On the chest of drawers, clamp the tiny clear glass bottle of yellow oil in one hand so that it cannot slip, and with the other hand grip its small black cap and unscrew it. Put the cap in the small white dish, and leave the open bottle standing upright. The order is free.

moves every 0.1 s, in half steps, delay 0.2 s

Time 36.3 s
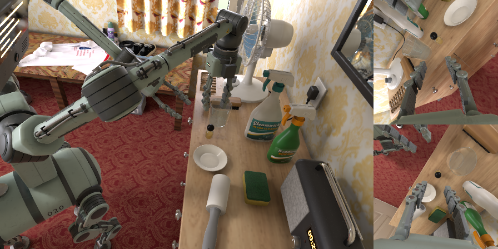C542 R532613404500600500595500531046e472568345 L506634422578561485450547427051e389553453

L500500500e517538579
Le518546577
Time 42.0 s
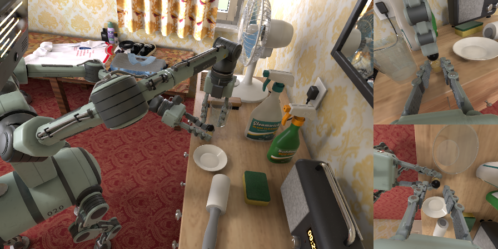C542 R533632407500600500596500473040e475572344 L531648407590529467465500406027e414642485

R500524500
R500518500503500499500
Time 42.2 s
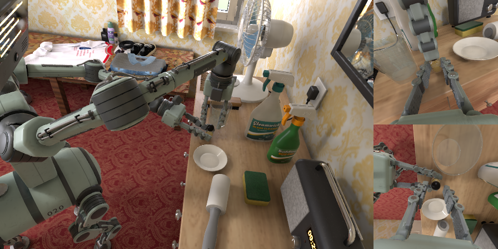C542 R533635407500600500596500473040e476572344 L531648407590529467465500406027e414642485

R500510500
hold
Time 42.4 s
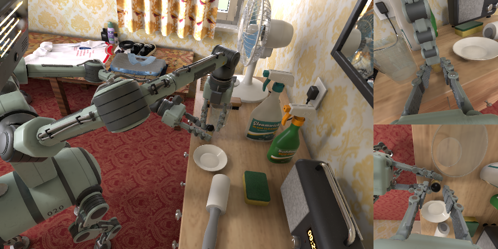C542 R533637407500600500596500473037e476573343 L531648407590529467465500406027e414642485

hold
R500500500500500500463
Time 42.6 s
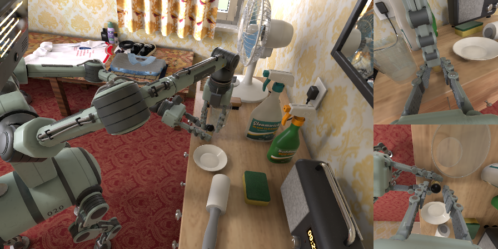C542 R533638407500600501596500473037e476574342 L531648407590529467465500406027e414642485

hold
hold
